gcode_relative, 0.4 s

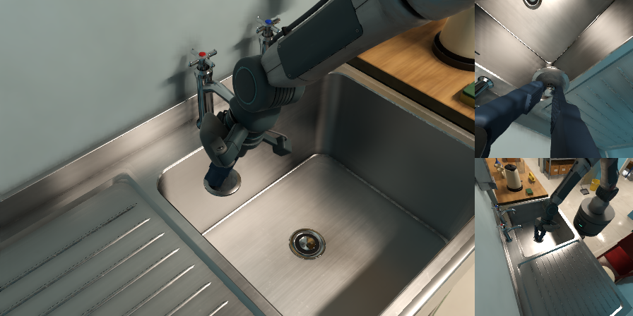R 651 98 378, 31 16 -94, -43 90 1, 19. Camera 218 427 1004, 51 -45 -73, -66 -75 -1

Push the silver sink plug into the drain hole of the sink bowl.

G91 G1 X-40.2 Y-85.2 Z-6.1 A0.0 B0.0 C0.0 S0.0
